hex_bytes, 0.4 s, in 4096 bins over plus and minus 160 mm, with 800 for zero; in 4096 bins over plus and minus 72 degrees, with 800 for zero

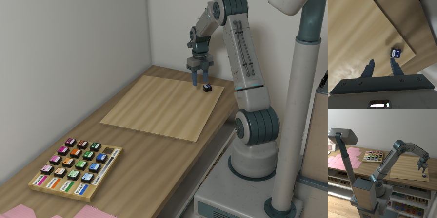R 121 804 1475, 0 100 0, 87 0 50, 46. Base. Camera 877, -3 54 84, 100 5 0

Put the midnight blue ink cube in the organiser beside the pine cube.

8709EA8D08027FB8D894A800800800
